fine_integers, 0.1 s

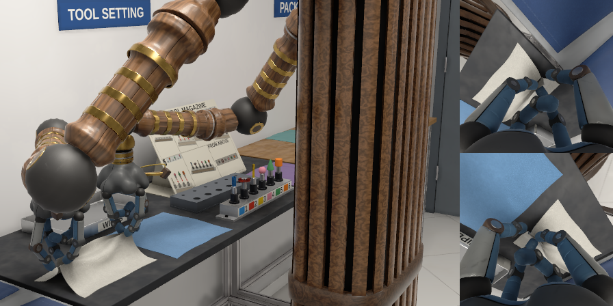R 479 90 69, 0 0 -100, 1 100 0, 0, tips 0 -39 179, 10 0 177, 0 -26 113, -9 0 177. L 480 294 68, 0 0 -100, 1 100 0, 0, tips 0 40 179, 8 -1 176, 0 26 113, -11 0 178. Base. Camera -569 1227 648, 52 -82 -24, -84 -54 0
47893,8984,6863,-107,-31382,-52,0,0,-3946,17905,986,-36,17740,-22,-2568,11326,-879,-1,17659,48038,29436,6764,-142,-31398,36,0,0,4008,17865,818,-56,17587,-3,2596,11315,-1090,-8,17771,0,0,0

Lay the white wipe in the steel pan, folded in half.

47896,8982,6864,-108,-31382,-54,0,0,-3924,17941,131,-29,17259,-24,-2582,11322,-64,-8,17185,48036,29436,6767,-141,-31399,39,0,0,4000,17867,152,-34,17237,-3,2588,11283,-79,-12,17194,0,2,1
